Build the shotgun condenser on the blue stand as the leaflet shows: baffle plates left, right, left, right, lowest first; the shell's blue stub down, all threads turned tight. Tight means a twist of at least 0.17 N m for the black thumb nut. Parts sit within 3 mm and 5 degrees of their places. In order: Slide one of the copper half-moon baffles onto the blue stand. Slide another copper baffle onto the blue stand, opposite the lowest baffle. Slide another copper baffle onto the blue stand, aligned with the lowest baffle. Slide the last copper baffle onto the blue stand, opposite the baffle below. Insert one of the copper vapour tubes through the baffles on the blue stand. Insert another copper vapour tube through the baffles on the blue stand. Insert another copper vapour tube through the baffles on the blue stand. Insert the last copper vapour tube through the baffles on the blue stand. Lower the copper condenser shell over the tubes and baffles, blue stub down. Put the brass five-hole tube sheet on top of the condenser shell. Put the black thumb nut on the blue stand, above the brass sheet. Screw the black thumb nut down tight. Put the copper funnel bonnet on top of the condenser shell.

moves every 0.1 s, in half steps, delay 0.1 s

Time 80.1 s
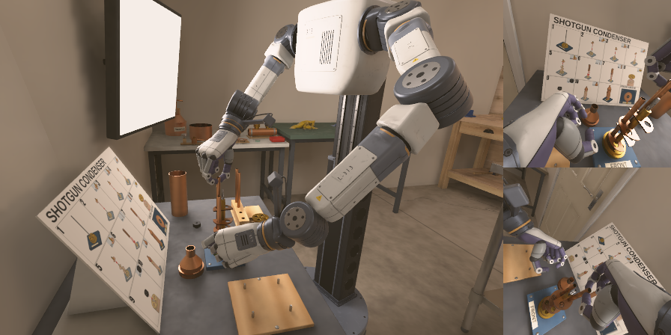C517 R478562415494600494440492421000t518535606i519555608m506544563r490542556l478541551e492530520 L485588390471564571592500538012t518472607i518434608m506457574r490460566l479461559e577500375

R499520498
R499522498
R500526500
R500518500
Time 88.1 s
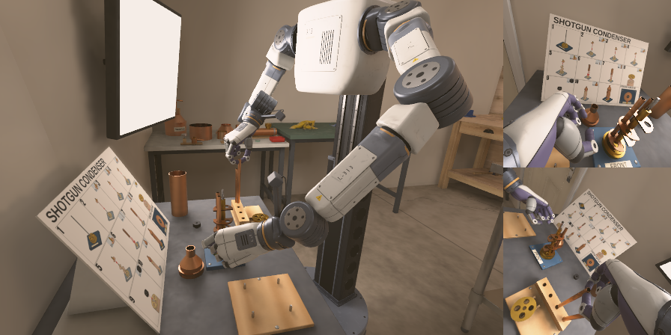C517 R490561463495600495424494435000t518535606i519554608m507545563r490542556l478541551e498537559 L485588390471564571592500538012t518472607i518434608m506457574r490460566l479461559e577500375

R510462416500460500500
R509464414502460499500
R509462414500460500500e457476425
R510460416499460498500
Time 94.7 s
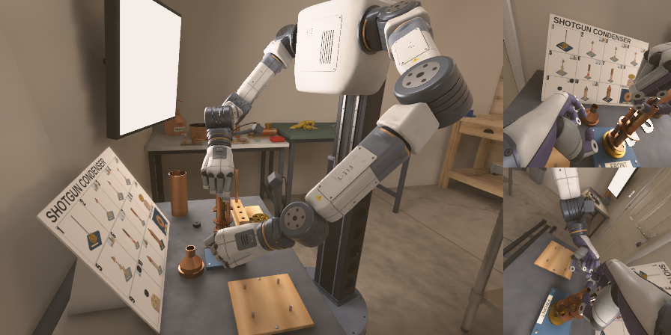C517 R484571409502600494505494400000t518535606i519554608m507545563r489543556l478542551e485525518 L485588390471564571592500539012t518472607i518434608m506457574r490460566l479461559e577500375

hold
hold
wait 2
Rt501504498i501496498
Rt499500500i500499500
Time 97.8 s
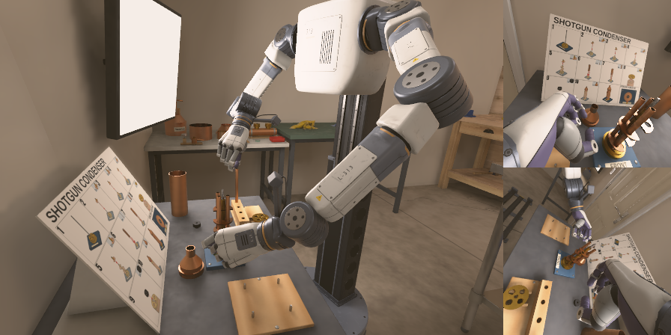C517 R486566459480598500474494404011t517529607i517565608m507543574r490540566l479539560e490531564 L485588390471564571592500539012t518472607i518434608m506457574r490460566l479461559e577500375

R506520590506516511500
R506516572504514509500
R504512552502510506500
R502506526502506503500
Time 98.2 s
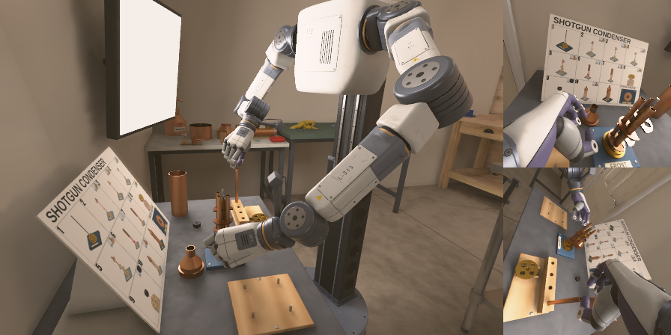C517 R487569475474596504465494407011t517529607i517565608m507543574r490540566l479539560e496529578 L485588390471564571592500539012t518472607i518434608m506457574r490460566l479461559e577500375

hold
hold
hold
hold
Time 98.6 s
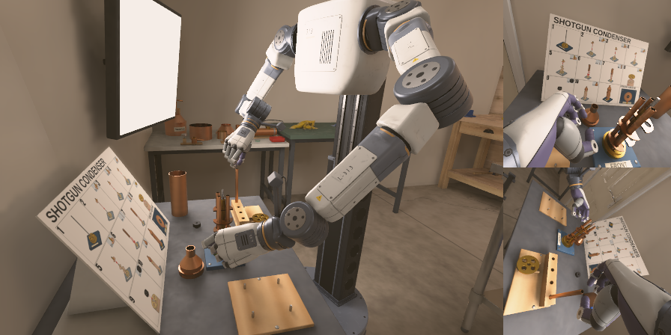C517 R487569476473596505464495407011t517529607i517565608m507543574r490540566l479539560e497529579 L485588390471564571592500539012t518472607i518434608m506457574r490460566l479461559e577500375

R497514500
R496526498499500498500
R496530498
R499524498
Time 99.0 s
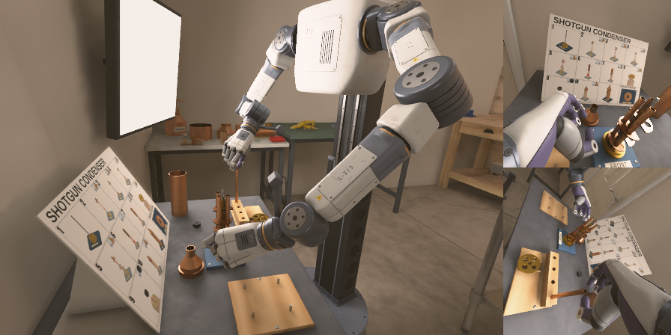C517 R487573476474597504464495407011t517529607i517565608m507543574r490540566l479539560e497530579 L485588390471564571592500539012t518472607i518434608m506457574r490460566l479461559e577500375

R500514500
hold
hold
Rt500505500i501495500
hold
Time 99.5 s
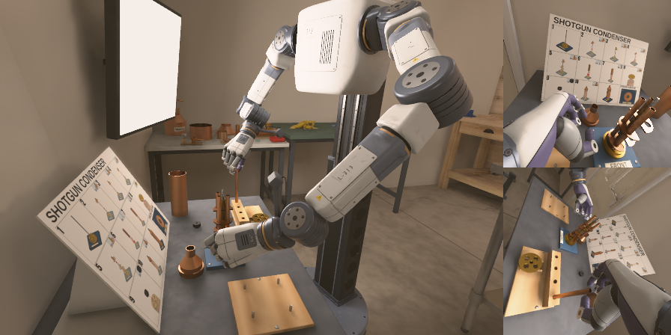C517 R487575476474597504464495407011t517529607i517565608m507543574r490540566l479539560e498530579 L485588390471564571592500539012t518472607i518434608m506457574r490460566l479461559e577500375

Ri501494500
Rt500502500i500494500
Ri500495500
Rt500502500i501494500
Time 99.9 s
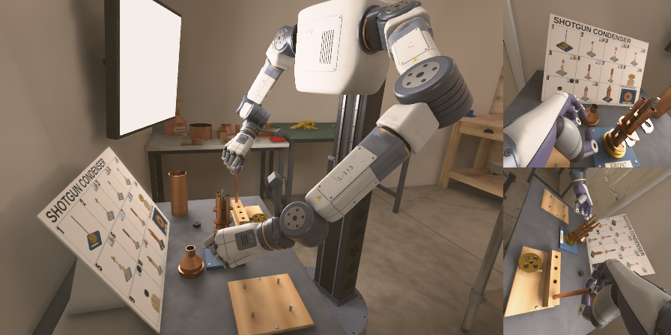C517 R487575476474597504464495407002t517534607i518557608m507543574r490540566l479539560e498530579 L485588390471564571592500539012t518472607i518434608m506457574r490460566l479461559e577500375

Rt500499499i500498499
Rt501502498i501497497m500500498r500500499l500500499
Rt501505497i501495496m500500497r500500497l500500497
Rt501506497m500500497l501500497
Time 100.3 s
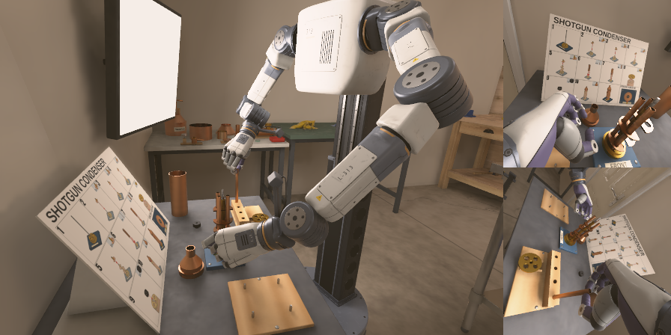C517 R487575476474597504464495407000t518534606i519555607m507543573r490540565l479539559e498530579 L485588390471564571592500539012t518472607i518434608m506457574r490460566l479461559e577500375

Rt500507497i501494497m500500497r500500497
Ri501493497m500500497r500500497l501501497
Rm500500497
Rt501507497m500500497r500500497l500500498
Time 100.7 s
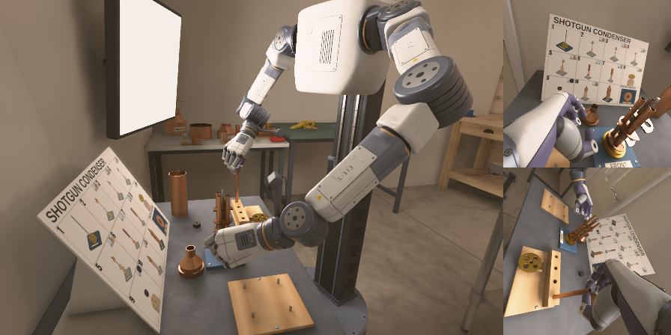C517 R487575476474597504464495407000t518535606i519554608m507544569r490540561l479539555e498530579 L485588390471564571592500539012t518472607i518434608m506457574r490460566l479461559e577500375

Rm500500497r500500497l500500498
Rm500500497l500500498
R500488500m500500497r500501498l500501498
R500466500
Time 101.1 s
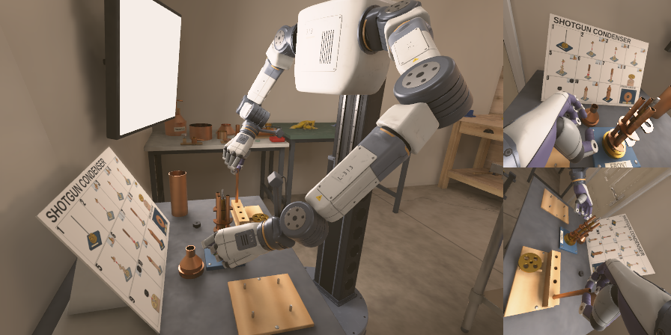C517 R487575476474597504464495407000t518535606i519554608m507544566r490540558l479540553e498530579 L485588390471564571592500539012t518472607i518434608m506457574r490460566l479461559e577500375

R500446500m500501498l500501499e479490495
R500438500500498500500r499501499l500501499
R499442486500490500500
R497452462500474500500
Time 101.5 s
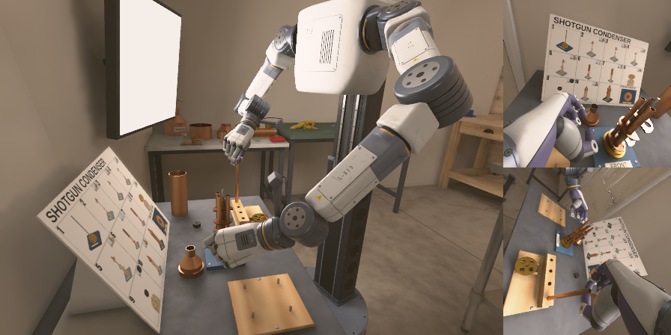C517 R487564475474596504465494407000t518535606i519554608m507545563r490541557l478541551e493528577 L485588390471564571592500539012t518472607i518434608m506457574r490460566l479461559e577500375

R496460441500460500500r500502499
R495464429500450500500
R496466421502446499500
R496466421502446499500
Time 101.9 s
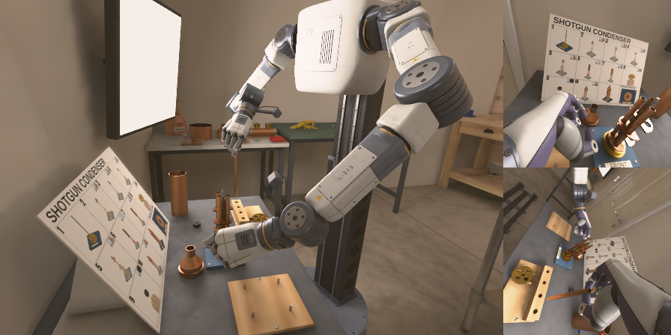C517 R486556463474596496494495400000t518535606i519554608m507545563r490543556l478541551e482524566 L485588390471564571592500538012t518472607i518434608m506457574r490460566l479461559e577500375

R496466424500446500500
R496466424499446498500
R495466422499446498500
R495466422499446498500
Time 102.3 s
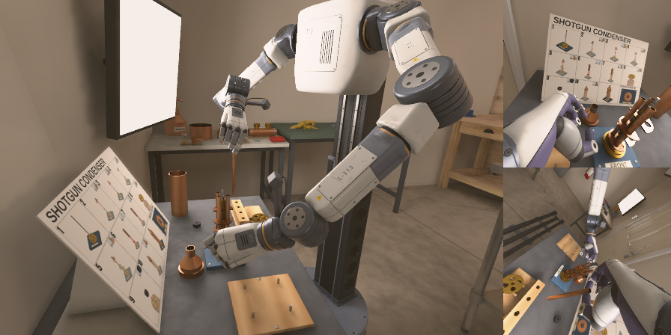C517 R485549446477597487532495405000t518535606i519554608m507545563r490543556l478541551e471516551 L485588390471564571592500538012t518472607i518434608m506457574r490460566l479461559e577500375

R495466422499446498500
R495468422499446498500
R493474420499448498500
R496484421500448500500
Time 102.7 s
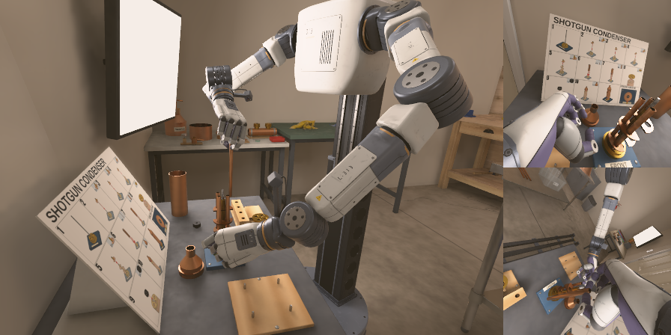C517 R484542429484597479565495424000t518535606i519554608m507545563r490543556l478541551e465508533 L485588390471564571592500538012t518472607i518434608m506457574r490460566l479461559e577500375

R497494432500454500500
R498498447497466500500
R498498467497478500500
hold
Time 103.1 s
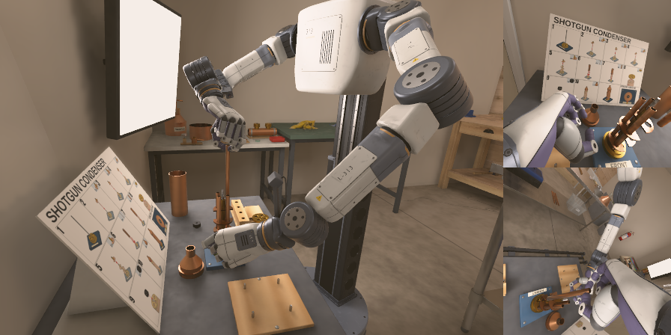C517 R484541416491596475584494446000t518535606i519554608m507545563r490543556l478541551e467504518 L485588390471564571592500539012t518472607i518434608m506457574r490460566l479461559e577500375

hold
hold
hold
hold
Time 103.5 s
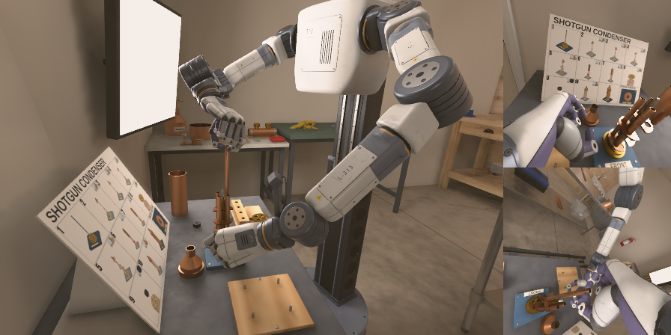C517 R484540415492596475585494448000t518535606i519554608m507545563r490543556l478541551e467504518 L485588390471564571592500539012t518472607i518434608m506457574r490460566l479461559e577500375

R500502497
R499504496
hold
R498502497500500497500
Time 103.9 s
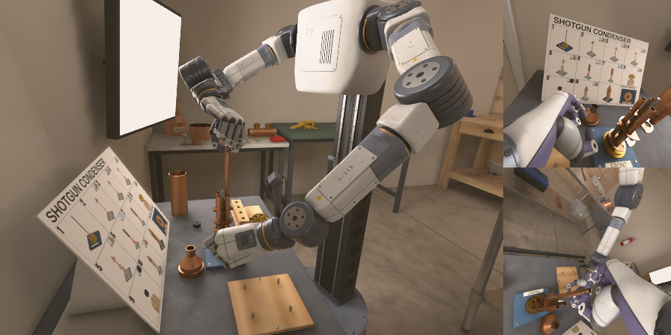C517 R484541415491596475585494448000t518535606i519554608m507545563r490543556l478541551e468504517 L485588390471564571592500539012t518472607i518434608m506457574r490460566l479461559e577500375

R499502496
R499502496
hold
hold
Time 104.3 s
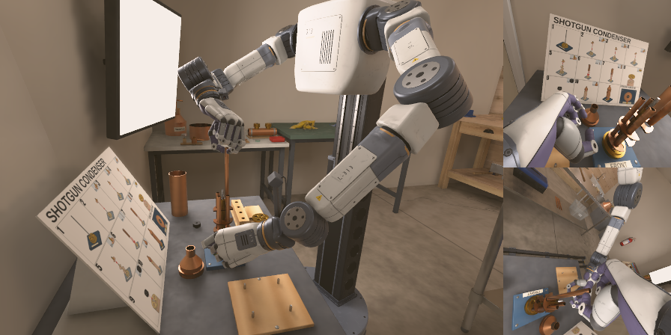C517 R484541414493597475585493448000t518535606i519554608m507545563r490543556l478541551e468504516 L485588390471564571592500539012t518472607i518434608m506457574r490460566l479461559e577500375

hold
hold
R500500500
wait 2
R500504500
R500508500
R500512500
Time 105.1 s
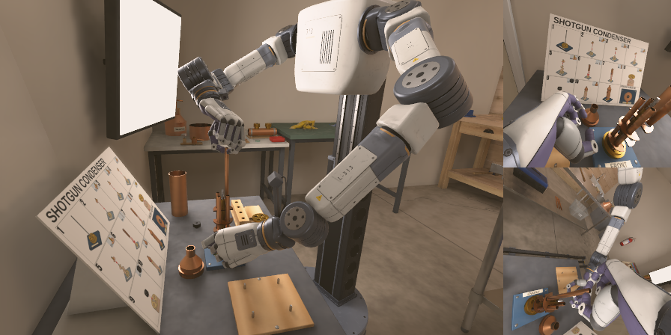C517 R484542414493597475585493448000t518535606i519554608m507545563r490543556l478541551e468504516 L485588390471564571592500539012t518472607i518434608m506457574r490460566l479461559e577500375

R500512500
hold
hold
hold
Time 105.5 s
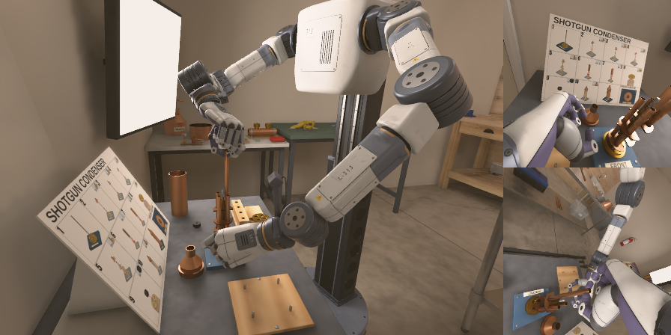C517 R484544414493597475585493448000t518535606i519554608m507545563r490543556l478541551e469505516 L485588390471564571592500539012t518472607i518434608m506457574r490460566l479461559e577500375

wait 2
R500518500
R500534500
R500544500
R498542501
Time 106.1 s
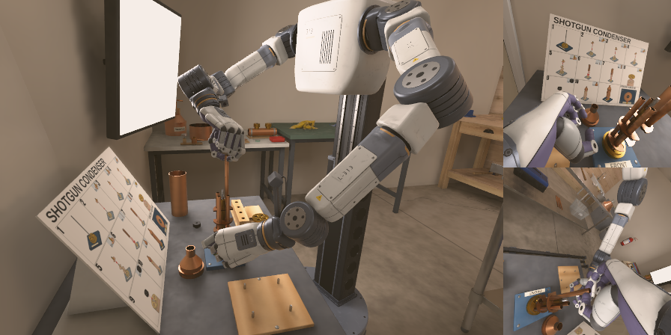C517 R484548414493597475585493448000t518535606i519554608m507545563r490543556l478541551e470507516 L485588390471564571592500539012t518472607i518434608m506457574r490460566l479461559e577500375

R498542501
R500534500
R500520500
hold
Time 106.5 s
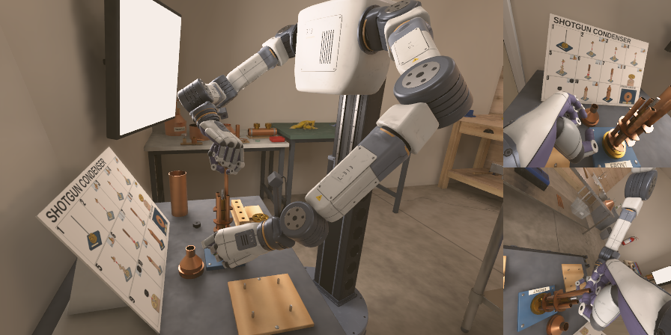C517 R483555414493597475585493448000t518535606i519554608m507545563r490543556l478541551e472510516 L485588390471564571592500539012t518472607i518434608m506457574r490460566l479461559e577500375

hold
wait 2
R500504500
R500508500
R500512500
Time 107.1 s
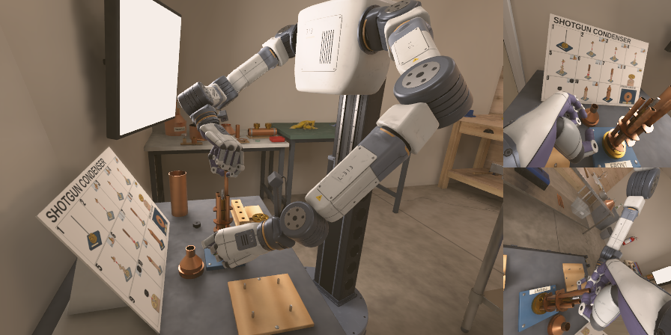C517 R483557414493597475585493448000t518535606i519554608m507545563r490543556l478541551e473510516 L485588390471564571592500539012t518472607i518434608m506457574r490460566l479461559e577500375

R500510500
R500506500
R500502500
hold
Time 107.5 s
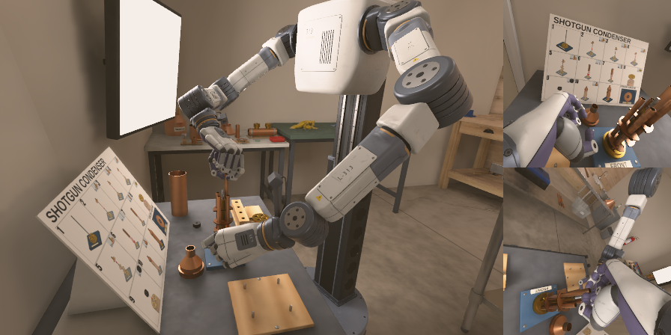C517 R483559414493597475585493448000t518535606i519554608m507545563r490543556l478541551e473511516 L485588390471564571592500539012t518472607i518434608m506457574r490460566l479461559e577500375

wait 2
R502516499
R502532499
R502540499
R502538499
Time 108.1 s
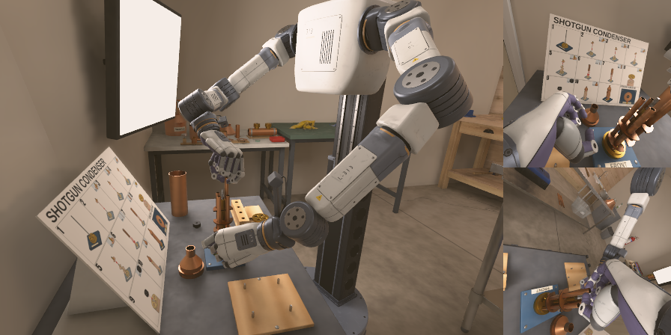C517 R484563414493597475585493448000t518535606i519554608m507545563r490543556l478541551e475513516 L485588390471564571592500539012t518472607i518434608m506457574r490460566l479461559e577500375

R502532499
R500524500
R500518500
R500514500
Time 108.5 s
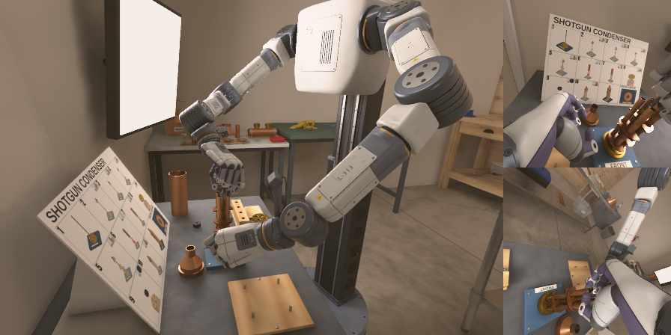C517 R484569414493597475585493448000t518535606i519554608m507545563r490543556l478541551e477515515 L485588390471564571592500539012t518472607i518434608m506457574r490460566l479461559e577500375

R500508500
hold
R500500500
hold
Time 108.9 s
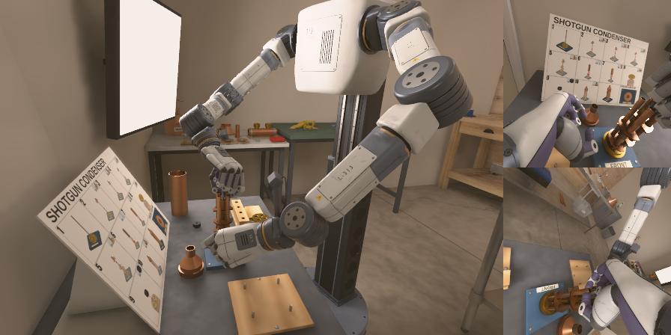C517 R484571414493597475585493448000t518535606i519554608m507545563r490543556l478541551e477515515 L485588390471564571592500539012t518472607i518434608m506457574r490460566l479461559e577500375

hold
Rt501504498i501496498
Rt501500500i500499500
Rt500498500i500502500
Rt499495501i499504499
Rt499495500i499504499
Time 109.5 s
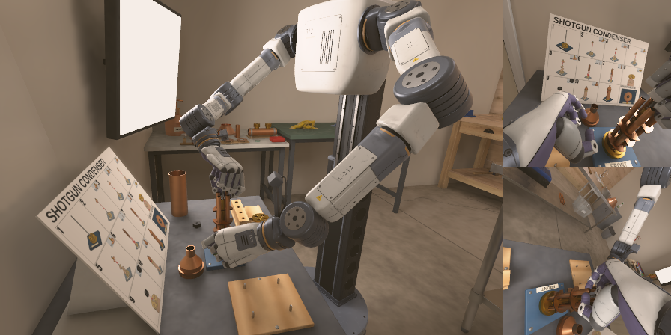C517 R484571414493597475585493448002t518533606i519556608m507545563r490543556l478541551e477515515 L485588390471564571592500539012t518472607i518434608m506457574r490460566l479461559e577500375

Rt500497500i500506500m500500501r500499501l500500501
Rt500501499i499504500m500499505r500498503l500500503
Rt500502500m500500506r500499503l500499503
Rm500500506r500499506l501498505
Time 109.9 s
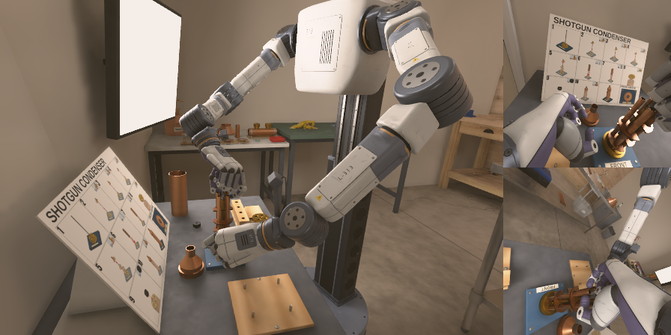C517 R484571414493597475585493448008t518530606i518562608m507544566r490542558l478541553e477515515 L485588390471564571592500539012t518472607i518434608m506457574r490460566l479461559e577500375

Rm499500506l500499503
Rm499499505r500500503l500500503
Rm499499505r500500502l500500502
Rm500500504
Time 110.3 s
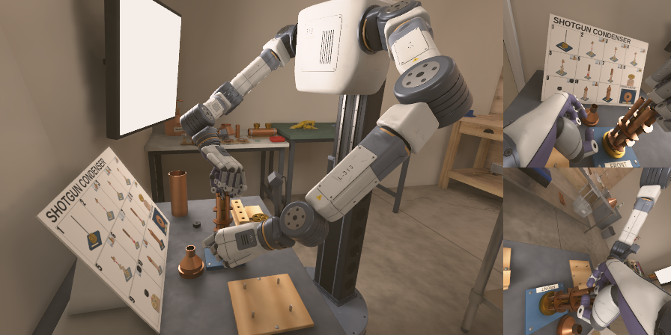C517 R484570414493596475585493448007t518531606i518563608m506543571r490541563l478540557e477515515 L485588390471564571592500539012t518472607i518434608m506457574r490460566l479461559e577500375

Rm500501504
R499502498r500499501
R499486498l501500501e490488500
R498468497
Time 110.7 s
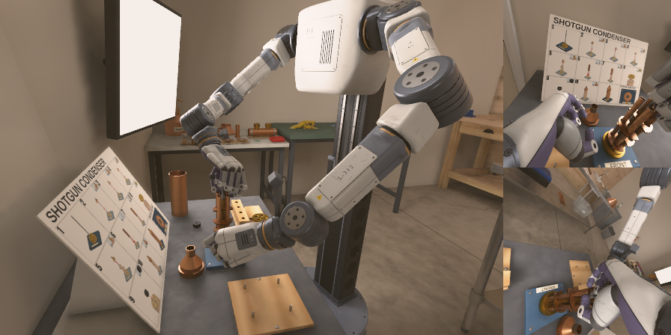C517 R484570414492596475585493448007t518531606i518563608m506543574r490540565l478540558e476514515 L485588390471564571592500539012t518472607i518434608m506457574r490460566l479461559e577500375

R499458496
R502464499m500500499r500500501
R501478502
hold
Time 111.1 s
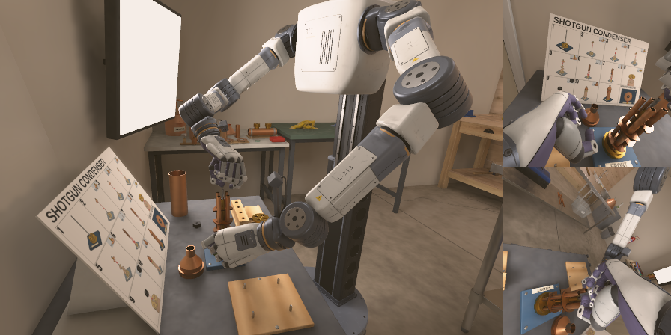C517 R484562414492596475585493448007t518531606i518563608m506543575r490540566l479539559e474512516 L485588390471564571592500539012t518472607i518434608m506457574r490460566l479461559e577500375

hold
hold
hold
Rt500499501i500501502
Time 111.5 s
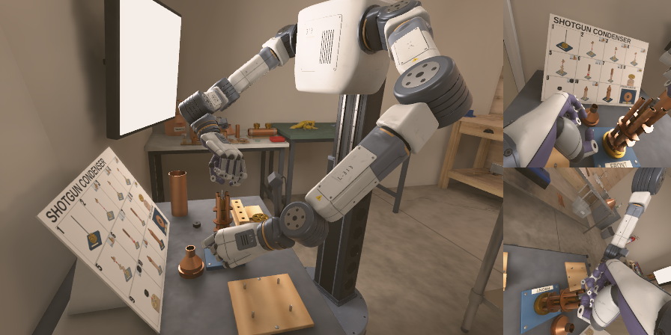C517 R484562414493597475585493448007t518531606i518563608m506543574r490540566l479540559e474512516 L485588390471564571592500538012t518472607i518434608m506457574r490460566l479461559e577500375

Rt500493508i499510511m500501511r500499505l500499501
R500500500501500502500t501480517i498524517m499510532r499501525l501496513
Rt499466516i501535513m497538547r497526549l499509538
Rt498468508i503528505m498559537r497557548l495542546
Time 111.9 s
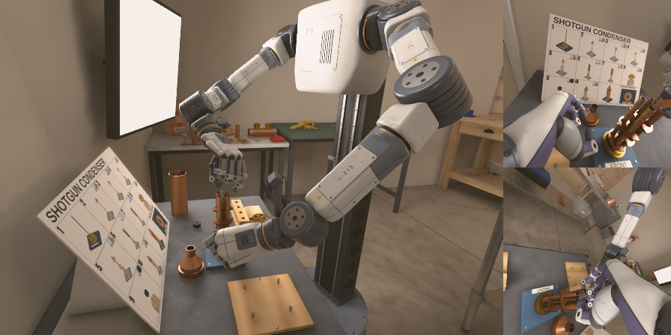C517 R484562414492597475585494448033t518517620i516582624m505548599r490539584l480536569e474512516 L485588390471564571592500539012t518472607i518434608m506457574r490460566l479461559e577500375

Rt498479500m499551516r499556528l491562528
Rt498489498i503506499r500539506l494553504
Ri502503499r500518498l499523495
Rr500509498l501509496
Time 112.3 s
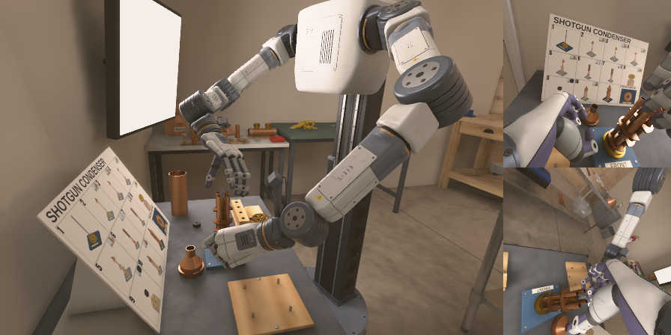C517 R484562414492597476585494448096t515488623i520604625m504605625r488603623l472600605e474511516 L485588390471564571592500539012t518472607i518434608m506457574r490460566l479461559e577500375

Rl500505497
R497496510503506498500t500509501i500496500m500495500r500494500l499498501
R493488530510514493500r500490500
R485480553515526487500t500508501m500495500r500496500
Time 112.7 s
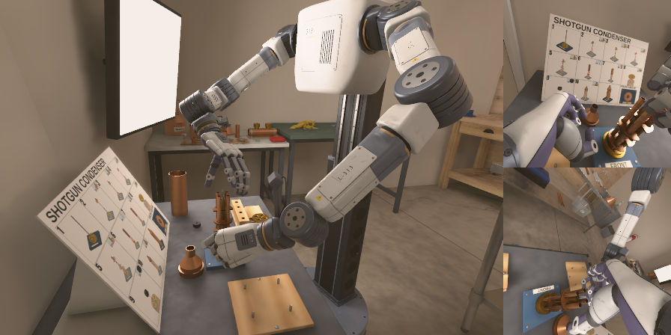C517 R483561416493597479583494444090t515495624i520597627m504602625r488600622l472597606e473511518 L485588390471564571592500539012t518472607i518434608m506457574r490460566l479461559e577500375

R476476572521536482500m500495500r500497500
R463480582522542476500m500495500
R449488580521542472500t500501500i501507498m501500500l500502499
R436500575518544467500t500506501i501505499m500500501
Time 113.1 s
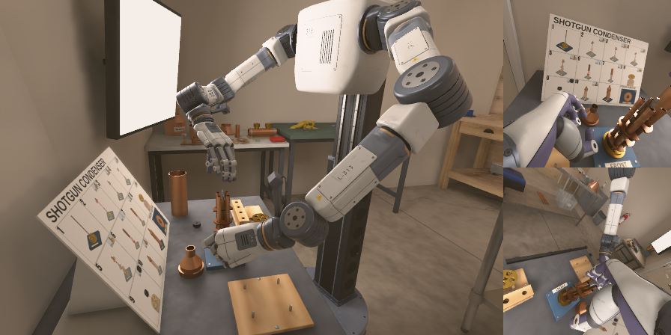C517 R476557433505600494563492423084t515498624i521596627m504597625r488597622l472595607e468511533 L485588390471564571592500539012t518472607i518434608m506457574r490460566l479461559e577500375

R423508571514544465500t500499500m500499500e489498566
R418516571511544464500t500499500i500501499
R415516567509542466500i500500499
R417518569511542464500t500499500i500498499 L500500500
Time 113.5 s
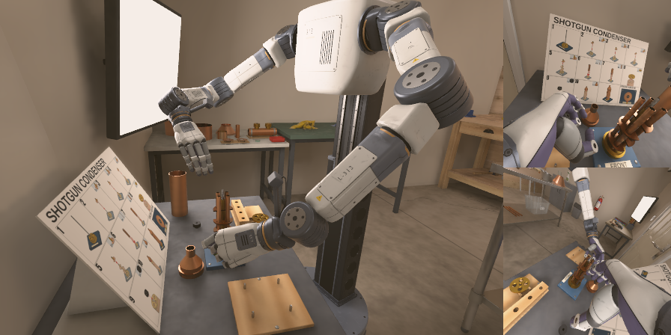C517 R461559447529596497533487406084t515498625i521598626m504596625r488597622l473595607e467511545 L485588390471564571592500539012t518472607i518434608m506457574r490460566l479461559e577500375

R417518569511542464500t500501500i500501500
R417518569511544464500t500507501i500499501m500498500
R417520569511544464500t500499500i500498500m500499500
R420518567509542466500i500498499m500501500
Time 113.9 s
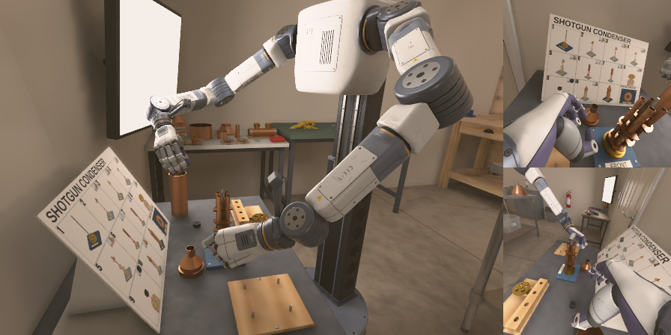C517 R444563461551586491499490400080t515502625i521597626m504595625r488597622l473595607e467512552 L485588390471564571592500539012t518472607i518434608m506457574r490460566l479461559e577500375

R424518566509540468500t500496499i500499499m500501500
R436516555508534474500e494490505
R452512540507524480500e494488499
R471506524503516488500e493492498
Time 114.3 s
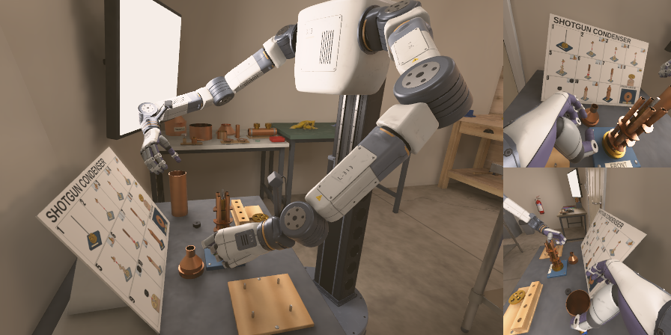C517 R431565473564575482474499404084t515498624i521596625m504596625r488597622l473595607e467510553 L485588390471564571592500539012t518472607i518434608m506457574r490460566l479461559e577500375

R488502511e497498502
R490504507502502499500e500498503
hold
hold
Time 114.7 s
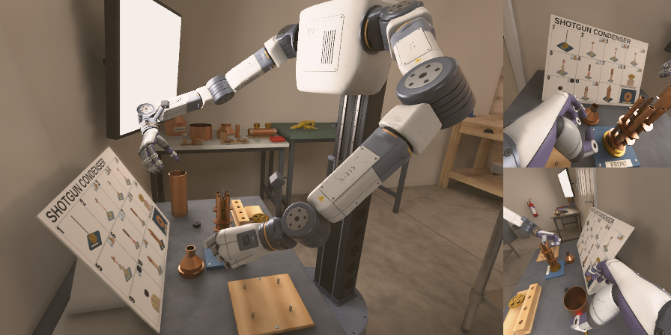C517 R431565474565573480471500404084t515498624i521596625m504596625r488597622l473595607e466510553 L485587390470564571592500539012t518472607i518434608m506457574r490460566l479461559e577500375

R503516498
R518530494
R532538489
R536534488
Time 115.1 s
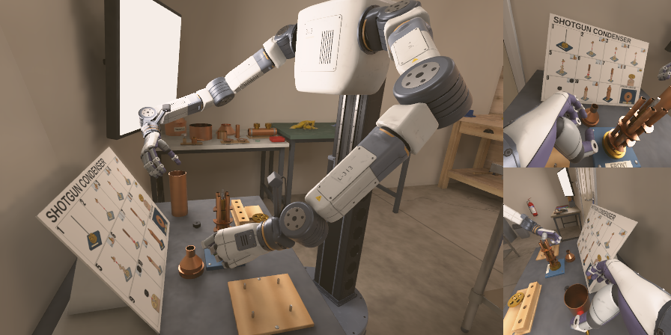C517 R434570473565573480471501404084t515498624i521596625m504596625r488597622l473595607e468512554 L484588390471564571592500538012t518472607i518434608m506457574r490460566l479461559e577500375

R530530490
R518528494
R506518498
R500508500
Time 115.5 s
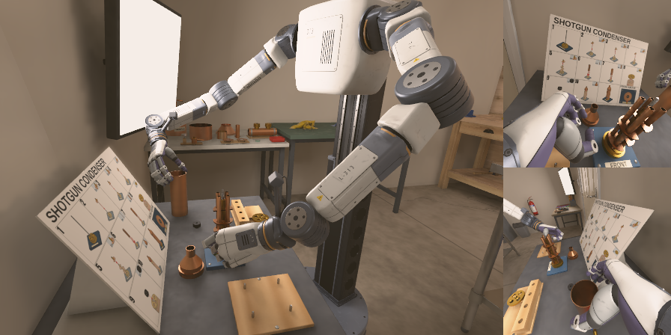C517 R438575471565573480471500404084t515498624i521596625m504596625r488597622l473595607e470515554 L485588390471564571592500539012t518472607i518434608m506457574r490460566l479461559e577500375

hold
Rt500506500i500494500m500495500r500496500l500495502
hold
Rt500505500i500495500m500495500r500496500l500495502
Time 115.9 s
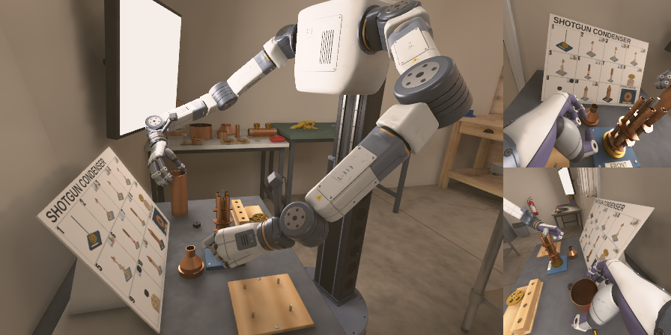C517 R438576472565573480471500404075t515502624i521591625m504592625r488594622l473591608e471515553 L485588390471564571592500539012t518472607i518434608m506457574r490460566l479461559e577500375

Rt500505500i500494500m500495500r500496500l500495501
Rt500505500m500495500r500496500
Rt500505500i500495500m500495500r500496500l500497500
Rt500505500i500495500m500495500r500496500l500497500
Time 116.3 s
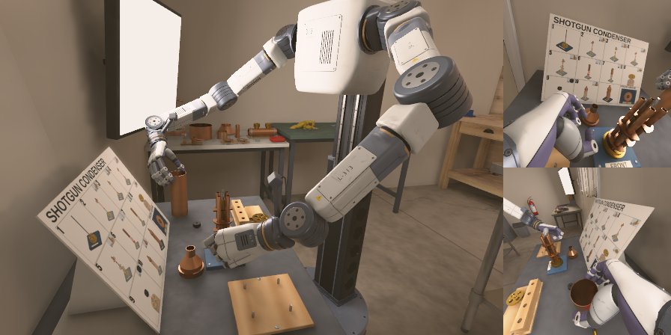C517 R438576472565573480471500404063t515508624i521585625m504586625r488589622l473586610e471515553 L485588390471564571592500539012t518472607i518434608m506457574r490460566l479461559e577500375

Rt500505500i500495500m500495500r500496500l500496500
Rt500505500i500495500m500495500r500495500
Rt500504500i500495500m500495500r500495500l500497500
Rt500499500i500501500m500499500r500495500l500497500
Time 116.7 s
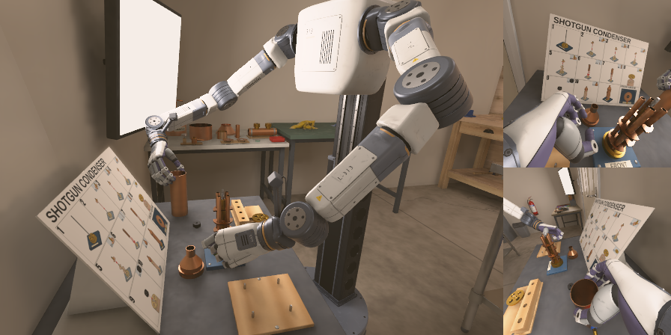C517 R438576471565573480471500404054t515512624i521581625m504581625r488583622l473581610e471515553 L485588390471564571592500539012t518472607i518434608m506457574r490460566l479461559e577500375

Rt501513499i500494500m500497500r500493500l500497500
Rt502527495i500487498m500494498
Rt503536491i499481497m500490498
Ri499481497
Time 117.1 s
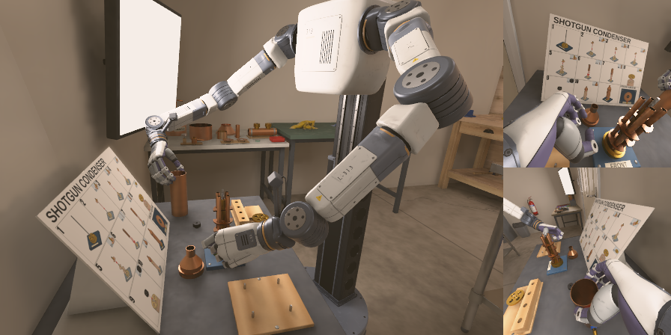C517 R438576472565573480471500404051t515515624i521581625m504581625r488577622l473579610e471515553 L485588390471564571592500538012t518472607i518434608m506457574r490460566l479461559e577500375

Rt502535491i499478496m500487498r500497500l500497500
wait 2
Rm501488497r500495499
hold
R500488500
